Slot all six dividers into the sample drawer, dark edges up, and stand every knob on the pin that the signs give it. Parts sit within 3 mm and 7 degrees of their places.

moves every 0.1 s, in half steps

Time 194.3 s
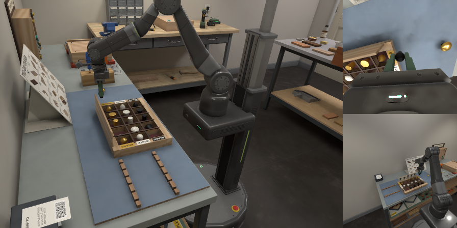C531 R425643523500600500472500596026e500530520

R582498429499496498500
R580498430499494498500
R578496429500494500500
R580498430500494500500
R580498430
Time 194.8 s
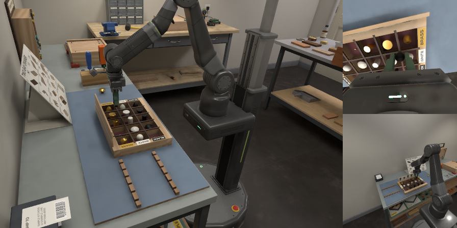C531 R445643505500600500468500595026e515522512

R580498430499496498500
R580498430499494498500
R580498430498494501500
R580498430498494501500
R578498431
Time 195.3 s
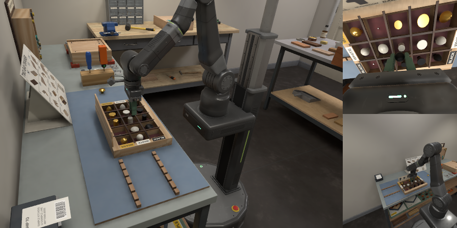C531 R470643484500600500463500593026e529517506

R578498431499496498500
R578502431499494498500
R577508434499494498500
R563524445
R545538460498496501500
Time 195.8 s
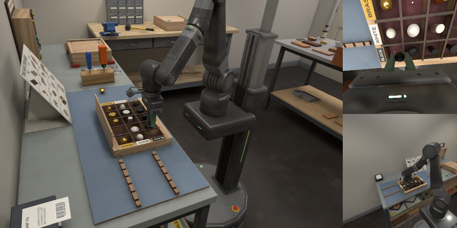C531 R490646466500600500459500591026e539516499

R524536480
R509526496499500498500
R501512502
hold
R500498500
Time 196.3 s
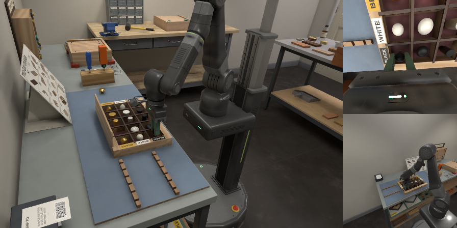C531 R493652463501600500458501591026e537518494

hold
hold
hold
R500498504
R498500505
hold
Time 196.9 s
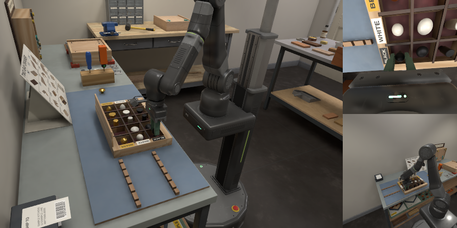C531 R493652464501600500458501591026e537518494

hold
hold
R503500501
R503504501
R501506502
R501506502
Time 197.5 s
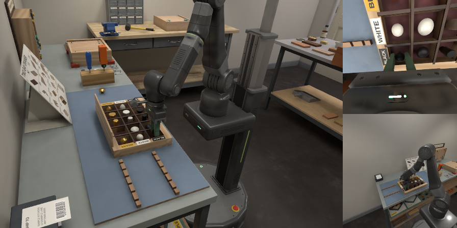C531 R493653463501600500458501591026e536518493

R501506502
R501508502
R501510502
R501508502
hold
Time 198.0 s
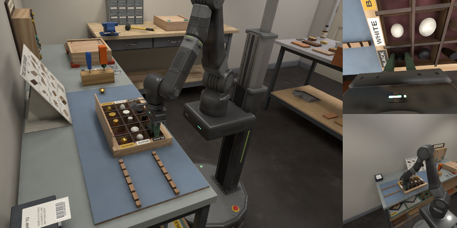C531 R493656463501600500458501591026e535520492

R501500502
hold
hold
R501500502500500500510
R501500502500500500507
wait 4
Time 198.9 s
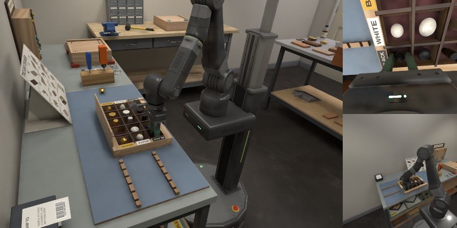C531 R493656463501600500458501591033e535520491

R501490502
R501476502
R497458508
R487440519
R470446540500502500519
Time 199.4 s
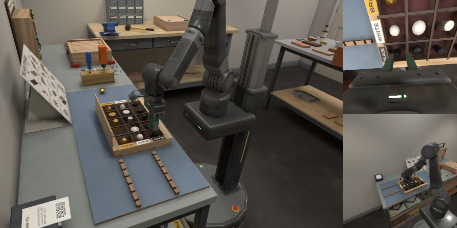C531 R491646466501600499458501591033e539516498

R453474565500504500500
R442496579500506500500
R438502581501506502500
R438502581501506502500
R438502581501506502500
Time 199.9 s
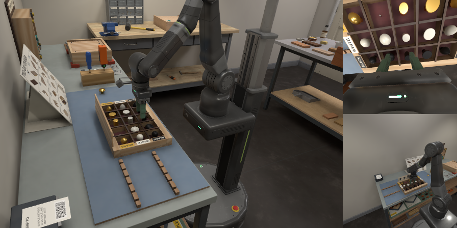C531 R474644488500600499463501593052e532515507

R438502581500506500500
R439502583502506499500
R439502583503506501500
R438502581501506502500
R440502580501506502500
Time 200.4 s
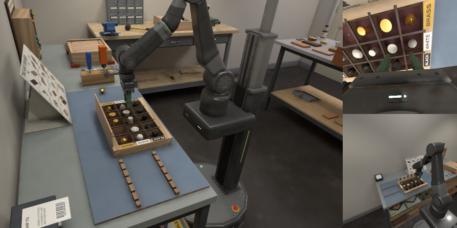C531 R457645510501600499469501595052e521518514

R440502580501506502500
R440502580501506502500
R438500581503506501500
R441500582502506499500
R440502580500506500500
